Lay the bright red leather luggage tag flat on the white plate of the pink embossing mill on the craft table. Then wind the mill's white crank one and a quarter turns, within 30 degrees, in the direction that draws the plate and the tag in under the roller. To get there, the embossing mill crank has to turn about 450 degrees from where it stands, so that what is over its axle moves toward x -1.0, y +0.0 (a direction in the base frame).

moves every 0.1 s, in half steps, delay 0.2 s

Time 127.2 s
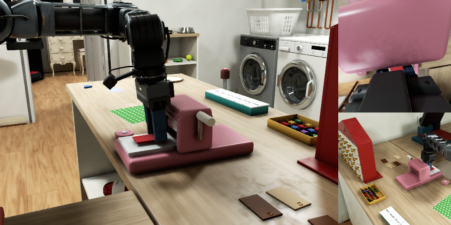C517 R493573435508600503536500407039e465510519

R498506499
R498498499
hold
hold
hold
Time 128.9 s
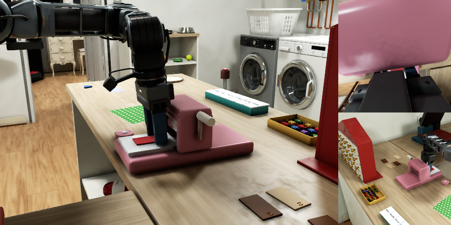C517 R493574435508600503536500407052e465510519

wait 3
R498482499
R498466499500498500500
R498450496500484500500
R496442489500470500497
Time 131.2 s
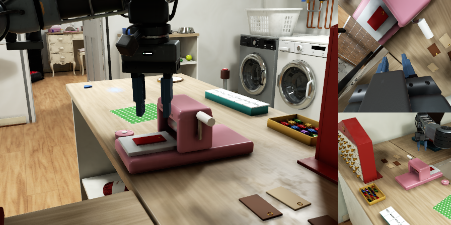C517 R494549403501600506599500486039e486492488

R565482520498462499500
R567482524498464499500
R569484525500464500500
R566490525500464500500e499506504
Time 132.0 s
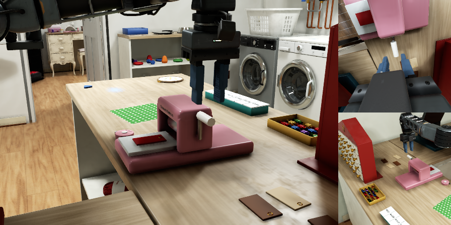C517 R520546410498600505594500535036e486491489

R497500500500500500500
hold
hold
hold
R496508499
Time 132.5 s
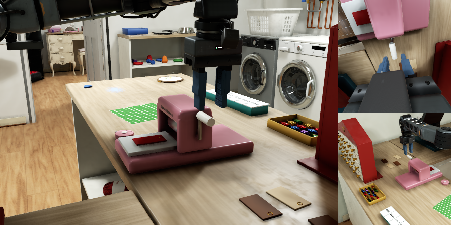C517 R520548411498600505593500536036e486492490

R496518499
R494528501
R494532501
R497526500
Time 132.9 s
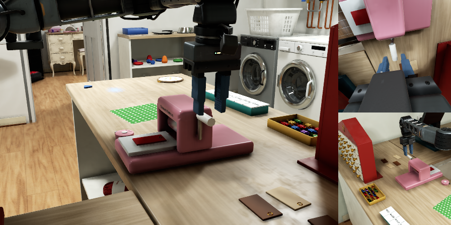C517 R519552411498600505593500536036e486494490

R497514500
R497504500
hold
hold
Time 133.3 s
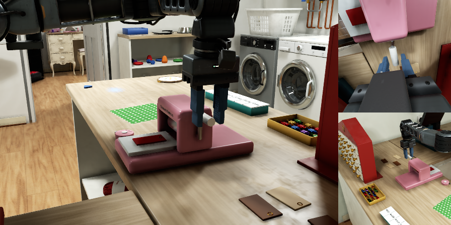C517 R519556411498600505593500536036e486497490

R498496499500500500481
hold
hold
hold
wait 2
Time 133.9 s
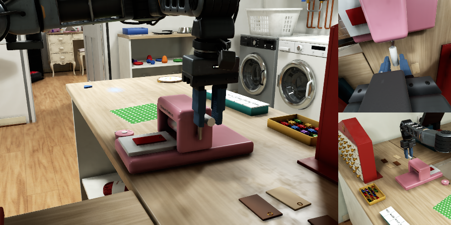C517 R519556411498600505593500536023e486497490

hold
hold
R490498497
R480498493
R468502489
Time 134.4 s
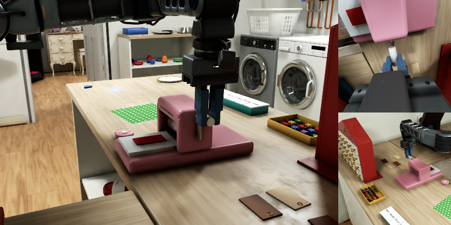C517 R519556411498600505593500536018e486497490

R461508485
R461518485
R465528486
R471538488
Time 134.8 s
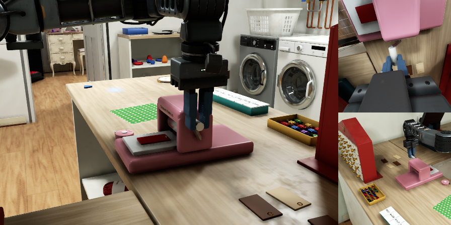C517 R513558408499600505593500536018e486497490

R479542491
R488546496
R494550498
R503548502
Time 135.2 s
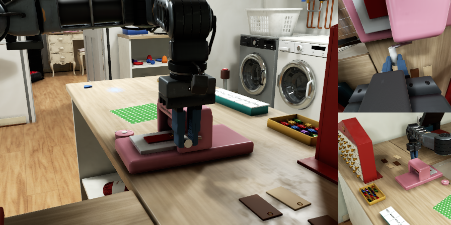C517 R508567406498600505593500536018e486501490

R509548504
R515544507
R521534509
R529522512
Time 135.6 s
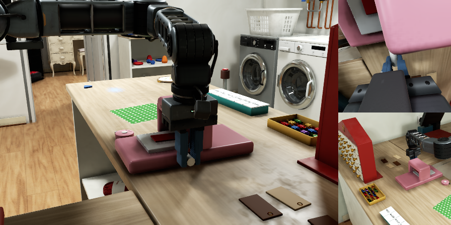C517 R510577407499600505593499536018e487507490

R536512515
R542500517
R545494517
R545490517
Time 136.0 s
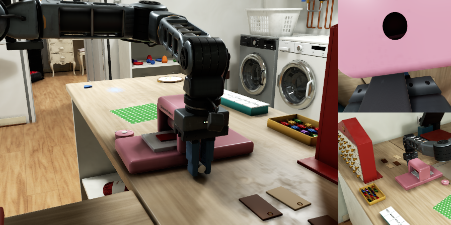C517 R517582410498600505593501536018e487510490

R542490517
R536484515
R532478514
R526468512
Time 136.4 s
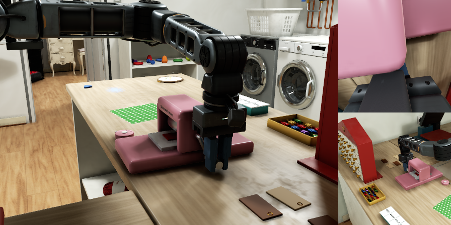C517 R525581413498600505593500536018e487510489

R520458510
R512450507e500482500
R503446502
R494444498
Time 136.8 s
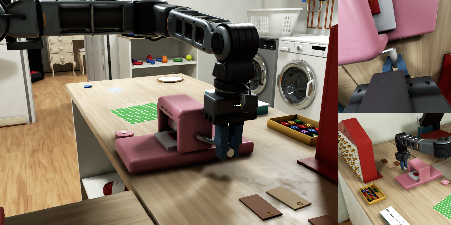C517 R530574415498600505593500536018e487507489

R485442493
R473448489
R465456486
R459466484
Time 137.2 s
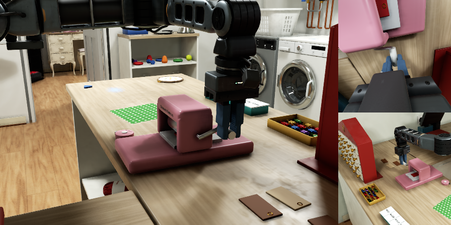C517 R529562415499600505593499536018e486500490

R453476482
R452484481
R450492480
R453500482
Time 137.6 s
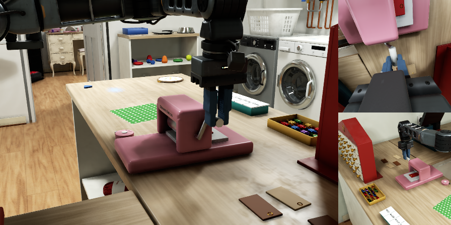C517 R521556412499600505594499535018e486496490

R456508482
R461516485
R464524485
R470534487
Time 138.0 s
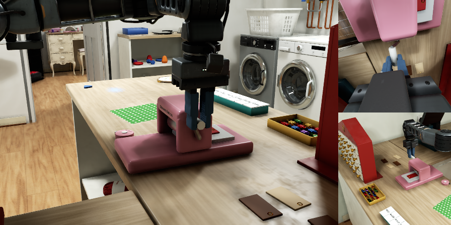C517 R512558408499600505594499535018e486496490

R474540491
R485534493
R492524497
R496512499
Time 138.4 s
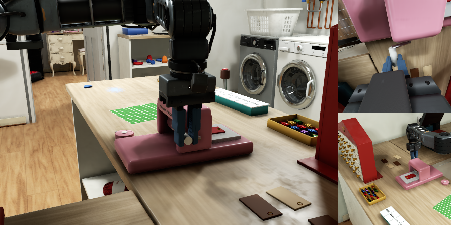C517 R508566406498600505594500535018e486499489

R497504500
hold
hold
R500496500500498500520
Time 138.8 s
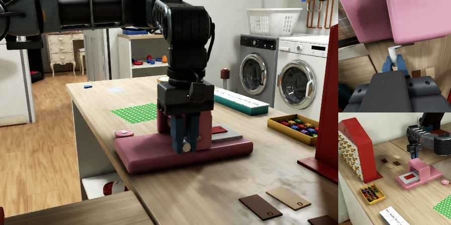C517 R507568406498600505594500535018e487502489

hold
hold
hold
hold
hold
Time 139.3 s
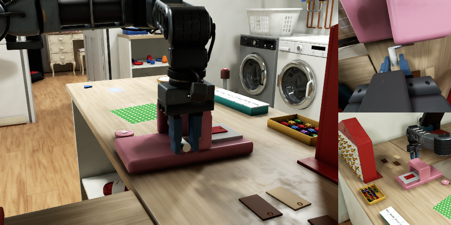C517 R508568406498600505593500536036e487502489

R497494500
R498478499
R500456497500500500504
R500428497
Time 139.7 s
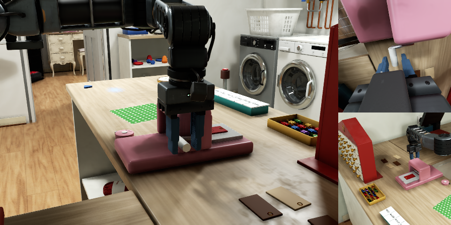C517 R508567406498600505593500536038e487501489

R500406497500500500510
R500394500
R500396500500500500509e492450497
R498420499
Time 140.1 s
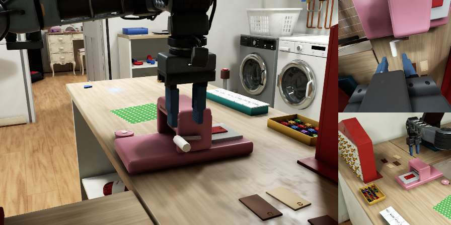C517 R508552406498600505593500536046e486494489

R498452499
R498478499
R497492500
hold
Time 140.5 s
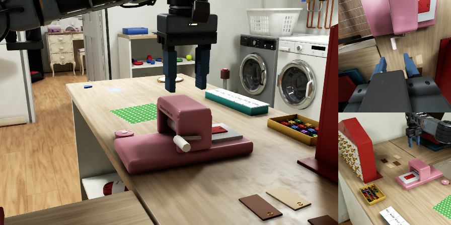C517 R508537406498600505593500536050e485485489

hold
hold
hold
hold
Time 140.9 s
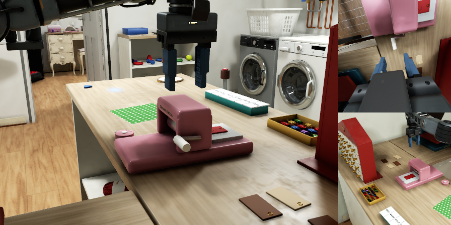C517 R508537406498600505593500536050e485484489

hold
hold
hold
hold
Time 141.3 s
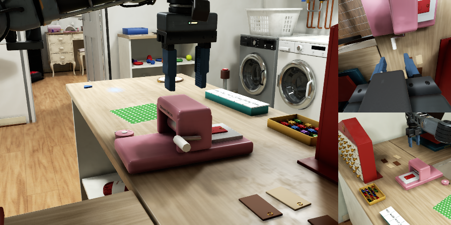C517 R508537406498600505593500536050e485484489

done
